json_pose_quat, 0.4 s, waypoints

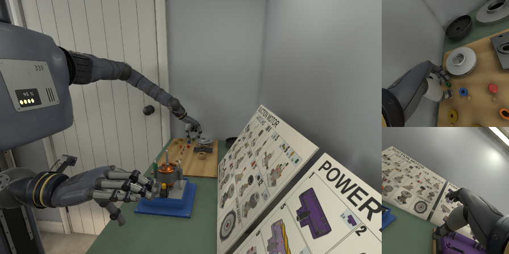R 414 -124 126, 76 11 -64, 65 -3 76, 96, tips 15 -12 123, 21 106 124, 4 106 125, -13 107 122, -28 104 102. L 447 585 16, 0 0 -100, -91 -41 0, 26, tips 15 -26 125, 24 -68 125, 7 -67 125, -10 -40 66, -22 -39 60. Base. Camera 561 -421 372, -12 95 -28, 99 12 -1
{"right": {"position": [0.414, -0.124, 0.126], "rotation": [0.257, 0.634, 0.647, 0.337], "gripper": 0.096, "thumb": [0.015, -0.012, 0.123], "index": [0.021, 0.106, 0.124], "middle": [0.004, 0.106, 0.125], "ring": [-0.013, 0.107, 0.122], "little": [-0.028, 0.104, 0.102]}, "left": {"position": [0.447, 0.585, 0.016], "rotation": [0.001, -0.839, 0.544, 0.000], "gripper": 0.026, "thumb": [0.015, -0.026, 0.125], "index": [0.024, -0.068, 0.125], "middle": [0.007, -0.067, 0.125], "ring": [-0.010, -0.040, 0.066], "little": [-0.022, -0.039, 0.060]}, "base": [0.000, 0.000, 0.000]}

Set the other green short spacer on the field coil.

{"left": {"rotation": [0.001, -0.837, 0.548, 0.000], "gripper": 0.009, "thumb": [0.015, -0.036, 0.125], "index": [0.024, -0.058, 0.126], "middle": [0.007, -0.059, 0.125]}}
